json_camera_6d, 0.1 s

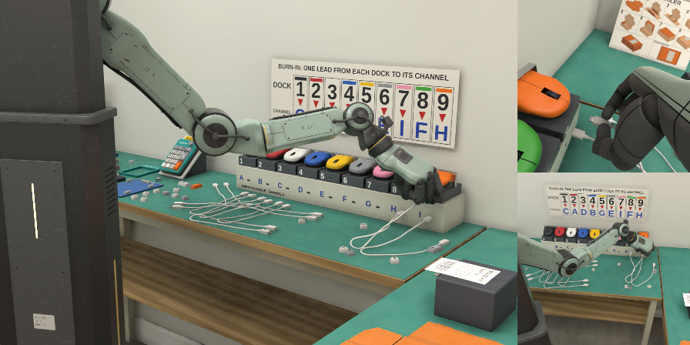R 397 75 1632, 28 85 44, 70 13 -70, 1, tips 22 42 129, 24 69 131, 8 54 76, -14 52 67. Base. Camera 552, 0 -97 -24
{"arm": {"position": [0.397, 0.075, 1.632], "rotation": [0.654, -0.508, 0.560, 0.701, 0.130, -0.701], "gripper": 0.001, "thumb": [0.022, 0.042, 0.129], "index": [0.024, 0.069, 0.131], "middle": [0.008, 0.054, 0.076], "ring": [-0.014, 0.052, 0.067]}, "base": [0.000, 0.000, 0.000]}

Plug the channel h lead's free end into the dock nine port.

{"arm": {"position": [0.396, 0.075, 1.632], "rotation": [0.654, -0.508, 0.561, 0.702, 0.128, -0.701], "gripper": 0.000, "thumb": [0.025, 0.051, 0.124], "index": [0.026, 0.059, 0.125], "middle": [0.008, 0.055, 0.074], "ring": [-0.014, 0.053, 0.066]}, "base": [0.000, 0.000, 0.000]}
